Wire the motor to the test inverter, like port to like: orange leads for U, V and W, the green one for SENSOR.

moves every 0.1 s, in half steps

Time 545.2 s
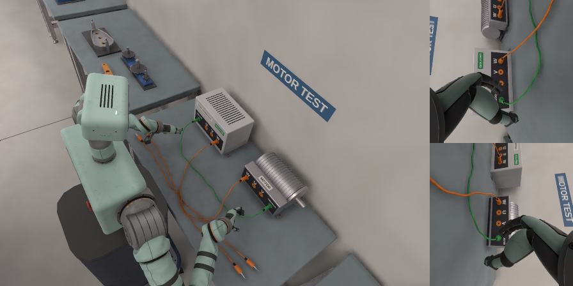C551 R561773364564577500524480595054t513506604i518573605m504573605e505738271 L481773482514579559401513506054t513494604i518428605m503428605e380738478

R493514433499536506500 L438514511498464500500
R493518435497536506500 L440518511498464502500e467520456
R493520437495536506500 L442520512498464502500
R493520437495534508500 L442522512498464502500
R495522437495534508500 L442522512498464504500
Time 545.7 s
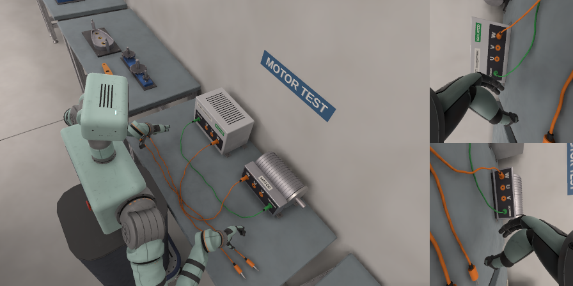C551 R559778343555581478557483580054t513506604i518573605m504573605e489742268 L462778486493581558406514469054t513494604i518428605m503428605e370743466

R495522439493534507500 L444522512497464506500
R494520445493532507500 L451520509496468504500
R495516453495528508500 L459518507498474504500
R498512468495520506500 L469512507500480504500e494508479
R500506480498512504500 L481506504500488502500e497504490
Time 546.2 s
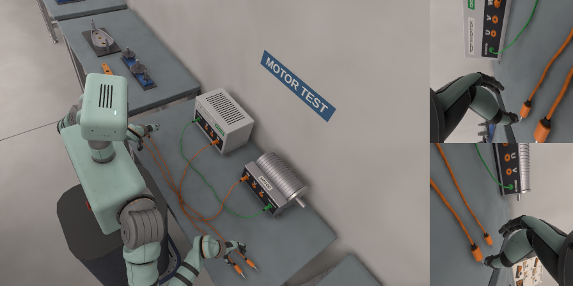C551 R557783330543582463576489564054t513506604i518573605m504573605e480746270 L450783488477582552416511446054t513494604i518428605m503428605e366747456

R501502490 L492504503498494502500
hold
R500498500498500500500
hold
hold
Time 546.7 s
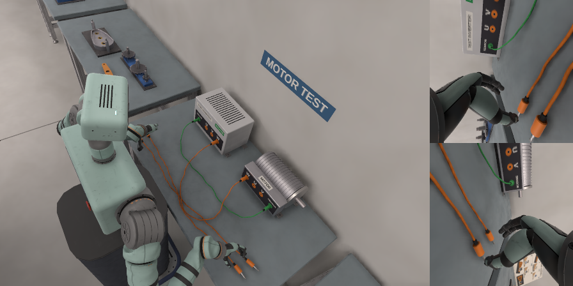C551 R557783328541582460578491562054t513506604i518573605m504573605e479746270 L448784488474582551419510443054t513494604i518428605m503428605e366748455

R500498502
hold
R502498502 L502498502
R502498502 L504498502
R500500502 L502498502
hold
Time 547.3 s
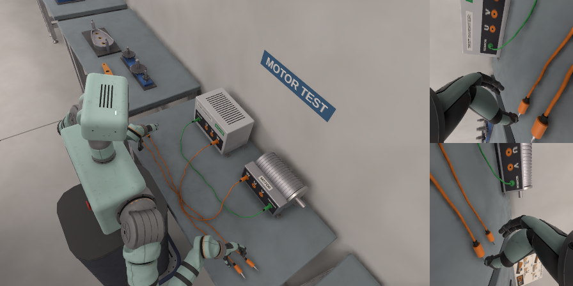C551 R557784328541582460578491562054t513506604i518573605m504573605e479746270 L449784489474582551419510443054t513494604i518428605m503428605e367748455

hold
R502504498502500500500t500504500i500497500m500497500 L498504502500500498500t500496500i500503500m500503500
R505512494504500502500t500506500i500495500m500495500 L497512506496500498500t500494500i500506500m500505500
R507524491506500505500i500495500m500495500 L495524509492502495500m500505500
R510534487507498507500t500505500i500495500m500495500e508486487 L490534513493502493500t500495500i500505500m500505500
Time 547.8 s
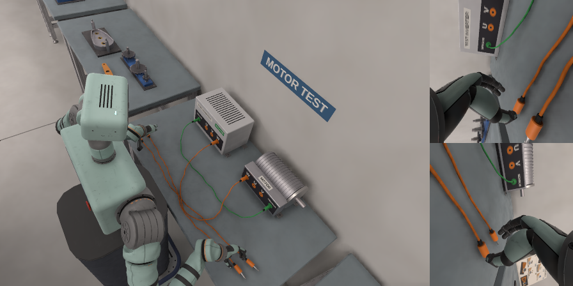C551 R558788327539585463578491561044t513511604i518568605m504568605e479746270 L448788490477585548418510443044t513489604i518433605m503432605e365746456

R510536487509498507500t500504500i500495500m500495500e510484487 L490536515492502495500t500496500i500505500m500505500
R510534487508500505500t500504500i500495500m500495500e505490492 L490534513491502495500t500496500i500505500m500505500
R507528491506500503500t500504500i500495500m500495500 L493528509t500496500i500505500m500505500
R505520494t500504500i500495500m500495500 L495520506t500496500i500505500m500505500
R502512496t500504500i500495500m500495500 L498512504t500496500i500505500m500505500
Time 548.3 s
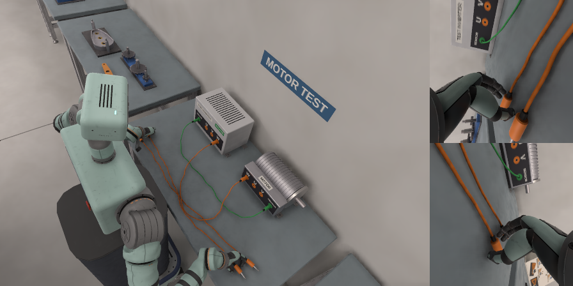C551 R560797324536588468578490561031t513517604i518560605m504560605e481744268 L446797493480587544418510443030t513483604i518441605m503440605e363743457

R502506498t500504500i500495500m500495500 L500506502t500496500i500505500m500505500
Rt500504500i500495500m500495500 Lt501496500i500505500m500505500
Rt501504500i500495500m500495500 Lt501496500i500505500m500505500
Rt501504500i500495500m500495500 Lt501496500i500505500m500505500
Rt501504500i500495500m500495500 Lt502495500i500505500m500505500
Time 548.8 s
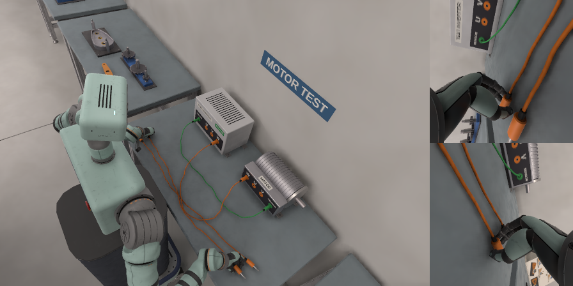C551 R560797324536588468578490561019t511521604i518553605m504553605e481744268 L446797493480587544418510443019t511479604i518447605m503448605e363743457

Rt502505500i500495500m500495500 Lt502495500i500505500m500505500
Rt502505500i500494500m500495500 Lt501495500i500506500m500505500
Rt501500500i500494500m500499500 Lt501500500i500506500m501500500
Rt501503499i500497499m500499499 L498502500498500500500t501497499i500504499m500501499
Rt501510497i500494497m500497498 Lt501490497i500507497m500503498
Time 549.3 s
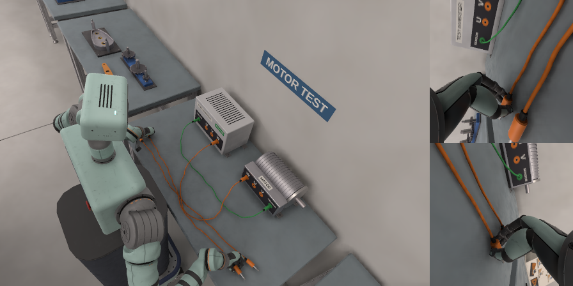C551 R560797324537588468578489561015t512522604i518550606m504550605e481744268 L446797493481588544418510443015t512477604i518450606m504450605e363743457

Rt502516496i500491496m500495498 Lt502484495i499510495m500506497
Rt502517495i499489495m500494498 Lt502483495i499512495
hold
R498494502498496502500i499488496 L502494500500504502500
R497486508498492502500i500489496 L504486496500508502500
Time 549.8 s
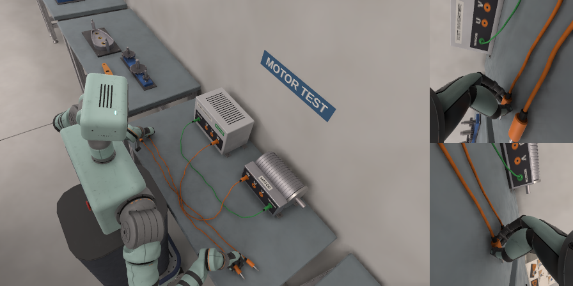C551 R560797324536588468578490562012t512524604i517549605m503549605e481743267 L446797493481588544418510444012t512475604i517451605m503451605e363743458

R496474514498486500500t501511497i500492497m500496498 L511472495502514502500t501487496i500510496m500505498
R496462522496482500500 L519460494502522504500t501489497i500508497m500504499e500472536
R496456534496476500500 L529454493501528506500e506464551
R499454544496470500500 L535454492501532508500e514464554
R502456555494466499500t501512496 L543456495499534510500t501487497i499509497
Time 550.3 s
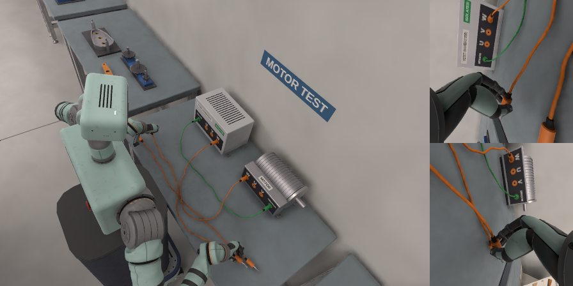C551 R559786333544586474561493579012t512524604i517549605m503549605e489737263 L453786491487586549406505467013t512476604i518451605m503451605e364735468

R503460561494466501500t501514496i500491497 L549460497499536512500t501489497i499508497
R505462565494466501500t501516495i500490496m501495498 L551462498499536512500t501487496i500509497
R505462565494464499500i500489496 L553462498499536512500t501486496i500510496m501505498
R503462565494464499500 L553462498499536510500t501484495i499511496
R503464567494464501500 L551464498499536510500i499511496
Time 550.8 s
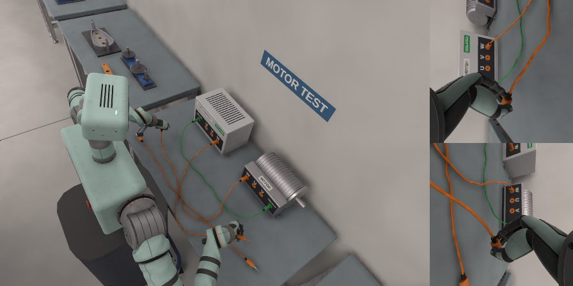C551 R560776351551584484532499595012t511524604i518548605m504549605e507730266 L468776490495585552400494501012t512476604i518451605m504451605e375726483

R502470571494464501500 L551472498499536508500
R504478573496464502500 L555480498499536506500
R505488579496464502500 L559490496500536502500
R505494583496464500500 L559496496500536500500
R505498585496466500500 L559500496500538500500
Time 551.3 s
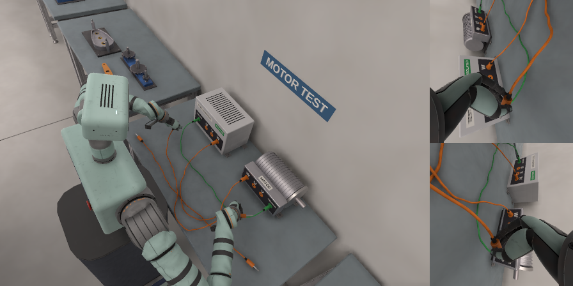C551 R562773373554584497498505600012t511524604i518548605m504549605e524728279 L484773489510585552407489535012t512476604i518451605m504451605e387721491

R503500585494466501500 L559500496500538500500
R503500585494464501500t503517495 L559500496500538498500
R505500585496464500500 L559502496502536498500
R505504577496466500500 L555504498502536500500
R507510565496468500500 L548510499500536500500
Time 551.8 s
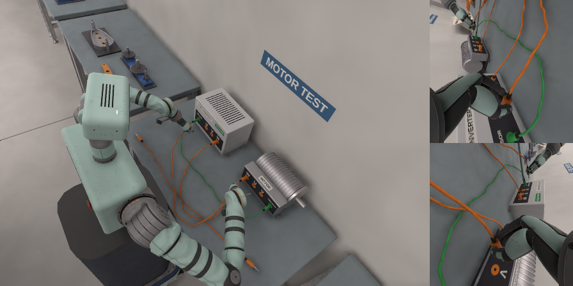C551 R564775397553584510466511594012t511524604i518548605m504549605e537729298 L501775489527584546425488565012t512476604i518451605m504451605e402720496

R511518549496470500500 L542518505500532500500
R514526534496474502500 L533524508502528502500
R516528522498478500500 L525526509502524502500t503484495m500506497
R515526512498482500500 L519526510502520502500
R511518505498488500500 L511518507502514502500t503486496i499509497m500505498
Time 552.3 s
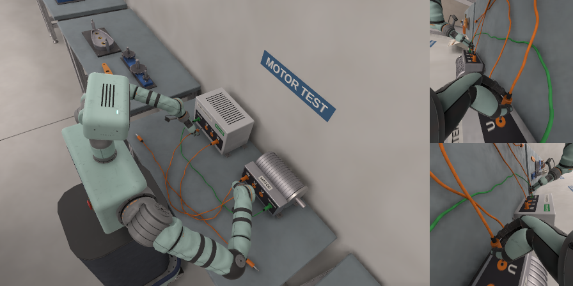C551 R568782404550585518448513584012t511524604i518548605m504549605e542728309 L510782491535585540441487580012t512476604i518451605m504451605e412720496

R506510503498492500500t503514496i499492497 L506510503502510500500t502489497i499507498m500504499
Rt503512497i499493497m500496498 L500504500
Li499508497
Rt502512497 Lt501489497
Rt501512497
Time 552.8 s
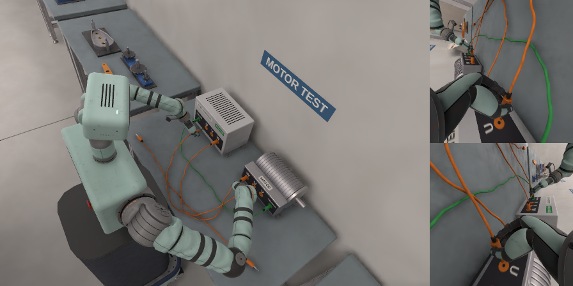C551 R569783405550585519445514582012t513524604i518549605m504549605e542728310 L510784492537584539445486582013t513476604i518451606m504451606e414721496

hold
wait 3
R496496496 L496496498
hold
hold
hold
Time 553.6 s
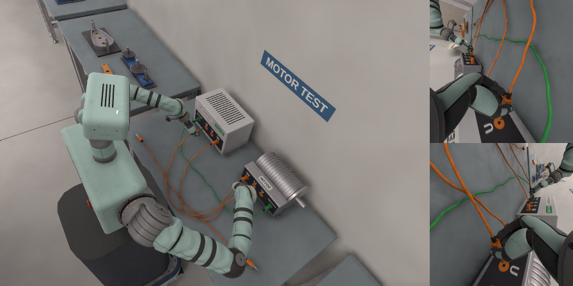C551 R568783405550585519445514582013t513524604i518549605m504549605e542728310 L510784491537584539445486582013t513476604i518451606m504451605e413721496

R502498502 L502496500500504502500t500489497
R506498505500500502500 L506496503498508504500
R509498507498500504500 L509498507498508504500
R513498510 L513496510500506502500
R513498508 L513496508500504500500
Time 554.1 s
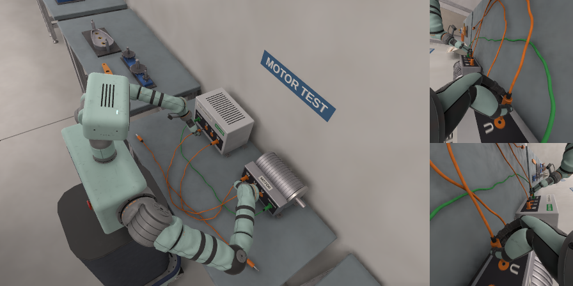C551 R571784406548586518445514582013t513524604i518549605m504549605e543728313 L512784493537586536450486585013t513476604i518451606m504451606e417721496

R509498507 L511496507
R506496505500500500500 L509496505
R506496501 L506496503
R502496500t500512497i499493498m500497499
hold
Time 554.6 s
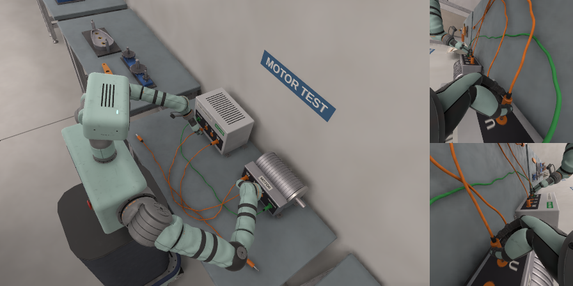C551 R573784408548586518445514582013t512524604i518549605m504549605e543727315 L515784495537586536450486586013t513476604i517451606m504451606e419721495

hold
hold
R502498500t501518494i499488496m500494498 L500496500t500482494i500512495m500506497
R506498501t502525490i499484493m500492496 L504496502t501476491i499516493m500508496
R510498503 L509498507t501475490
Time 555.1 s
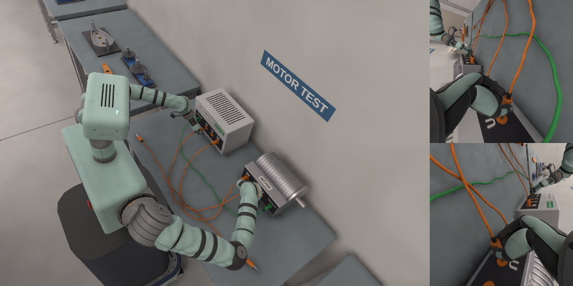C551 R574784408548586518445514582012t511525604i517549606m504549605e544727315 L515783495537586536450486586012t512476604i518451605m504452605e420722495

R511498507t503526490i500483493m500490496 L511498507t502474490i499517493m500509496
R515498510t503527489i500482492 L513498508t502475490
R517498512t503530486i498480490m501489495 L517500510t502472488i498519492m500510495
R519500512t503533484i496478489m501488495 L521500512t501468485i493519491m501510495
R521500510t504534483i500476488m501487494 L521500512t501466483i494522489m501511494
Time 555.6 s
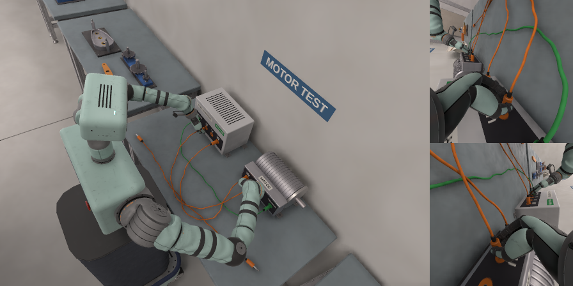C551 R576784410548586518445514582011t513525604i517549605m503548605e544727319 L518784497537586536450486586011t515474604i519451606m503452605e424723494

R525500513m501488494 L521500514i497524487
R528502515t502534483 L524500517t500467484m500512494
R526502515t503534483 L524502517
R521502512 L521502514
hold
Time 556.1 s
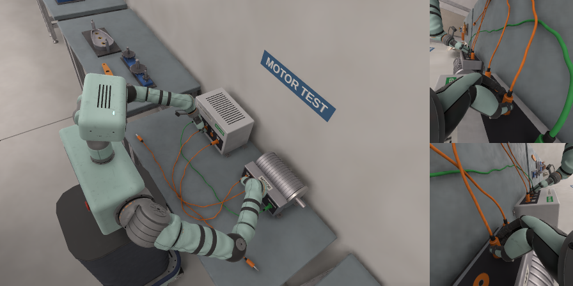C551 R579783412548586518445514582011t515525604i519549606m505548605e544727323 L521784499537586536450486586010t515474604i519451606m503452605e427723493

L513500510t502467483
hold
hold
R510502503 L508500505
R504500500 L502498500
R500498496 L496498498
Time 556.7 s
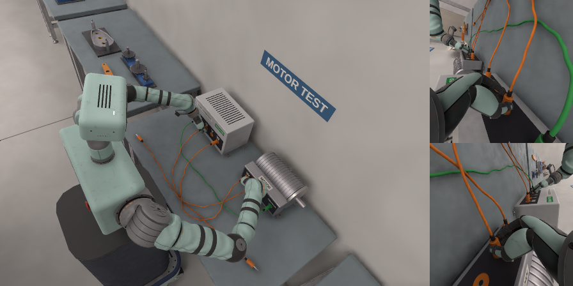C551 R579783412548586518445514582011t515525604i519549606m505548605e544727322 L521783499537586536450486586010t515474604i519451606m503452605e426723494

R495496493 L493496493
hold
R496494496 Lt503469486i497523489m501511495
Lt503468484i497523488m501511494
R496496496t503528488i498480491m499490495 Lt503467483i497524487m502512494
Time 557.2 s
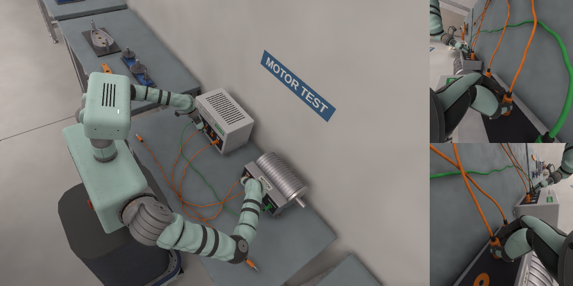C551 R579783412548586518445514582011t514525604i519549606m505548605e544727320 L520783499537586536450486586010t514474604i519451606m502452605e425722494

Rt502519494i498487495m499493497 Lt502474489i498519491m502509495
Rt501507498i500495498m500497499 Lt501491498i499507498m500503499
R500496498t501500500i501500500m501500500 L496496498t500501500i501499500m498500500
Rt501499500i501501500m501501500 Lt501501500i503499500m499499500
R500496498t500499500i500501500m501501500 L500496498t501501500i501498500m499498500
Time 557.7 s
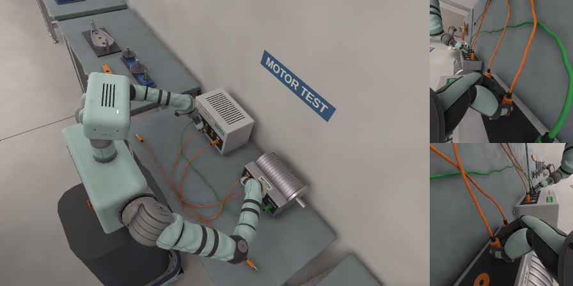C551 R579783411548586518445514582015t514523605i518551606m504550606e544727320 L520783498537586536450486586014t513477604i518449606m502451605e425722494

Rt500498499i500502499m501502499 L500496500t501501500i501498500m500498500
R500494500t500495499i500506499m501506499 L498494500t500504500i501493500m500493500
R498492498t500491500i500513499m500513499 L496490498500498500500t499509500i500489500m500488500
R494488495500504500500t499487501i500516500m499516500 L495486493500496500500t499513500i499486499m501484500
R489480493502508500500t499486501i499516500m498516500 L487478490500490498500t499515500i499485499m501483500
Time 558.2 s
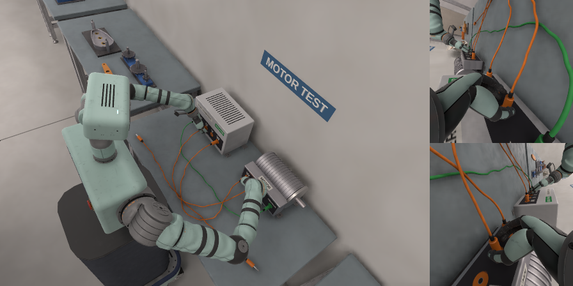C551 R579782411548586517446514583036t513515604i518563605m505563605e545726320 L520782498537586536449486585034t513485605i519438606m502439605e424722495

R483472488504510498500t499491500i499510500 L479468488500482496500t500509500
R481466476504516496500 L466464484501476494500t500505500
R482464464506520497500i500501500 L454466481501472492500
R483470452511522495500 L444472480501470492500
R489476440515524496500 L436478479499468490500
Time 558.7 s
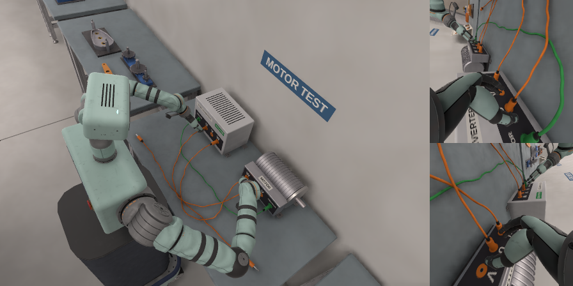C551 R575774403554583514460510591054t512506604i518573605m503573605e543724307 L509774495532583545430489570055t513494605i518427605m503427605e410716498

R493482433517526494500 L434484481499466488500
R494486429515528494500 L434488483499464488500
R494490431513528493500 L435490485501464490500
R495494433513528495500 L437494485501464492500
R497500435510530497500 L439500487499464492500
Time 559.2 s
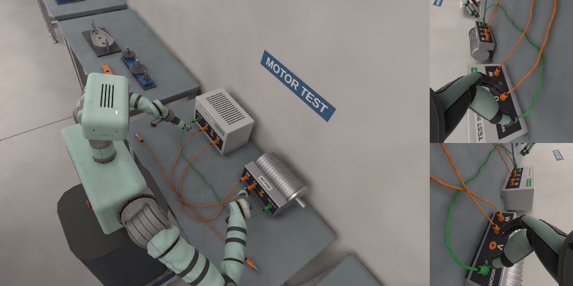C551 R573771385561579510486498599054t512506604i518573605m503573605e532727288 L491771490524580554410497543055t513494605i518427605m503427605e391721493

R497504437508530499500e444532458 L443504488499462492500
R497506439508532499500e442534463 L443506488499462494500
R497506439508532499500e443530468 L443506490501462494500
R495506439506532501500 L443508490501462494500
R494508441506532501500 L441508487499462494500
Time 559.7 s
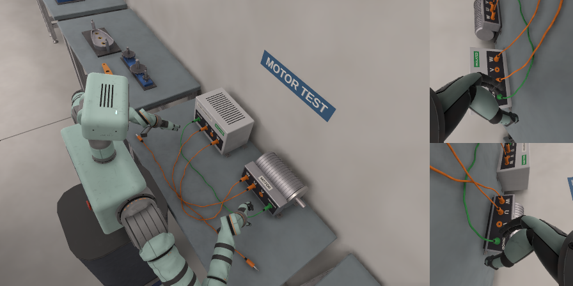C551 R572772368561579498515490598054t512506604i518573605m503573605e518734277 L475772487510580559401505510055t513494605i518427605m503427605e377731482

R496508441506532499500 L443508488498462496500
R496510443504532500500 L445510488498464498500
R498514445502532502500 L445516488498464498500
R498516447500532502500 L447518490500462498500
R498518449498534502500 L447520490500462498500
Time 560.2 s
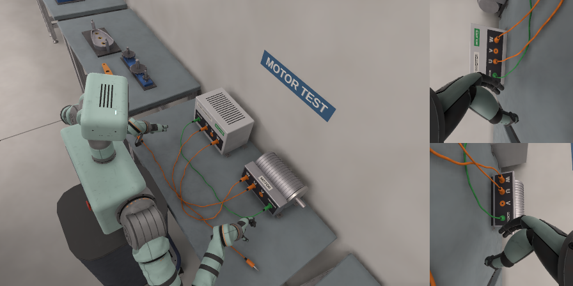C551 R571776352558580484544487589054t512506604i518573605m503573605e503741273 L460776484493581558404509475055t513494605i518427605m503427605e368741466

R498520449498534502500 L447522490498462500500
R497520451498532504500 L449522490498462500500
R499520452498532504500 L451520489498462500500e487526436
R499520456498530504500 L455518491498466500500e490520445
R498516464498526502500 L460516494498472500500
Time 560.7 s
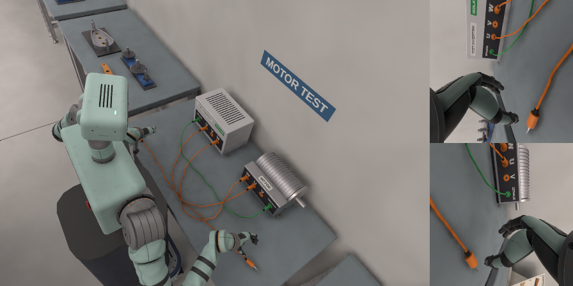C551 R571781338548581467569489572054t512506604i518573605m503573605e493748275 L445781481475583551418510443055t513494605i518427605m503427605e363748448

R499510476498518502500 L472512495500480500500
R500504484498510502500 L484506496500488500500
R501502494500504500500 L492502499500494502500
R500500500500502500500
L502498500500500500500
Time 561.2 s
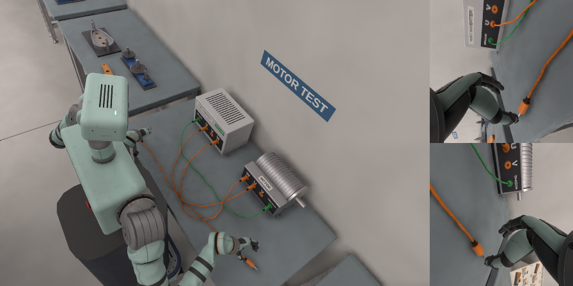C551 R570783333544582462575490565054t512506604i518573605m503573605e490750276 L441784480470583547425510435055t513494605i518427605m503427605e362750442

hold
hold
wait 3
R502498502 L502500502
R504498502
L500498502
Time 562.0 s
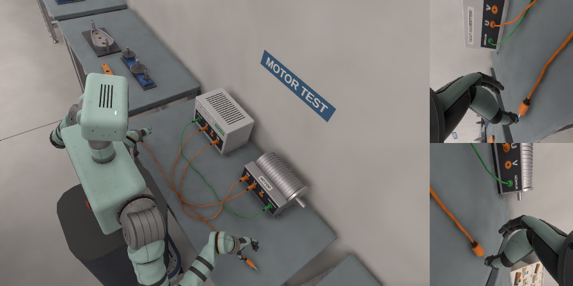C551 R571783334543582462575490565054t512506604i518573605m503573605e490750277 L441784480470583547425510435055t513494605i518427605m503427605e362750442

hold
hold
R500504496502496500500t500504500i500497500m500497500 L498506504498500498500t500497500i500504500m500503500
R503514492504494502500t500506500i500495500m500495500 L493514507496500498500t500494500i500506500m500505500
R507528489505490507500i500495500m500495500 L489526511492500495500m500505500
R510538487507486509500t500505500i500495500m500495500 L487536513491502493500t500495500i500505500m500505500
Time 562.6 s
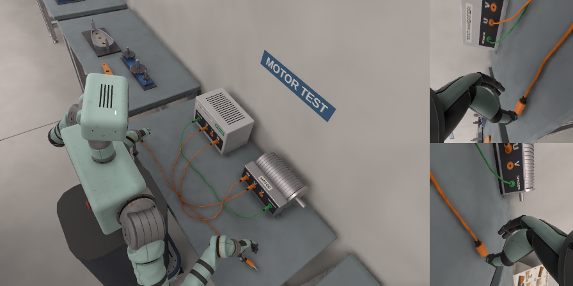C551 R571786333543583465573490567047t512510604i518569605m504569605e491747274 L440786481471584546425510435047t513491605i518432605m503430605e360748443

R510536487507486507500t500504500i500495500m500495500 L489538513491502493500t500496500i500505500m500505500e482476520
R510532487508490505500t500504500i500495500m500495500 L491532511493500493500t500496500i500505500m500505500e488482517
R507526491504494504500t500504500i500495500m500495500 L493526507t500496500i500504500m500505500
R504520496t500504500i500495500m500495500 L495520506t500496500i500504500m500505500
R502512498t500504500i500495500m500495500 L498512504t500496500i500504500m500505500
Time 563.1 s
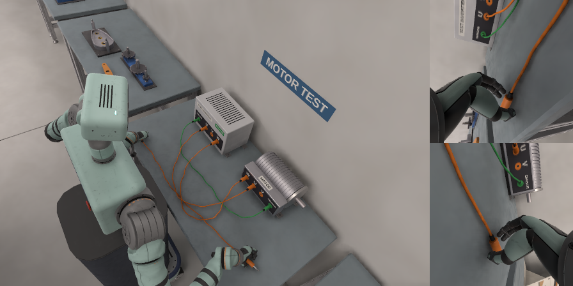C551 R574796330542587473567491574032t513516604i518561605m504561605e493744271 L437796484476588541425510435033t513484605i518439605m503439605e358744446

R502506500502500500500t500504500i500495500m500495500 L500506502t500496500i500504500m500505500
R500502500t501504500i500495500m500495500 Lt501496500i500504500m500505500
Rt502504500i500495500m500495500 L500502504t501495500i500504500m500505500
Rt502504500i500495500m500495500 Lt502495500i500504500m500505500
Rt502505500i500495500m500495500 Lt502495500i500504500m500505500
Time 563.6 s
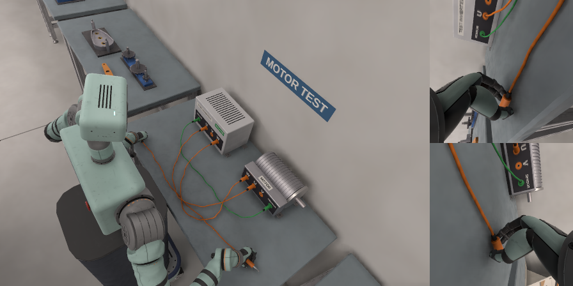C551 R573797329542587474567490574022t511520604i518554605m504554605e493744271 L437797484476588541425510435023t511480604i518444605m503446605e358744446

Ri500494500m500495500 Lt502495500i500504500m500505500
Rt501505500i500494500m500495500 Lt502494500i500504500m500505500
Rt501500500i500493499m500499500 Lt502494500i500505500m500506500
Rt501501500i500495499m500499500 Lt502500500i500505500m500500499
Rt501508498i500493497m500497498 Li500506500m500500499
